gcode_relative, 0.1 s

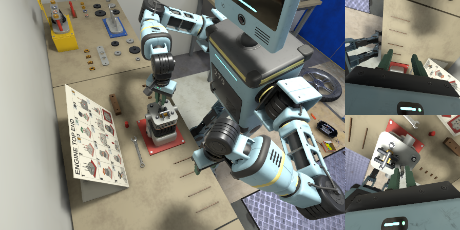R 421 -20 235, -1 0 -100, 70 -71 0, 16. L 400 330 278, 0 0 -100, 100 1 0, 50. Base. Camera 653 502 920, -30 -51 -81, -91 40 8

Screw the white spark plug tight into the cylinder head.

T1 G91 G1 X-0.7 Y-0.3 Z0.3 A0.4 B-0.4 C12.7 S15.9
